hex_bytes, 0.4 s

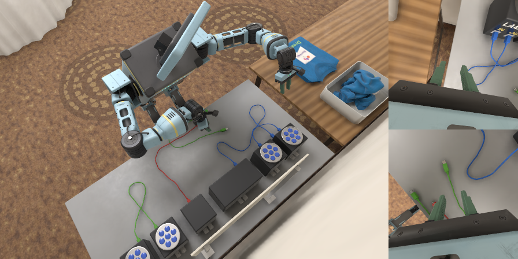R 24 1116 618, 34 94 7, 19 0 -98, 36. L 457 1070 816, 21 94 -27, -79 0 -61, 36. Base. Camera 1233, -4 88 47, 100 4 0

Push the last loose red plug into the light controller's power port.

65B4CC8AC98F7FA3B7AC9800800800800800800AC9800800800
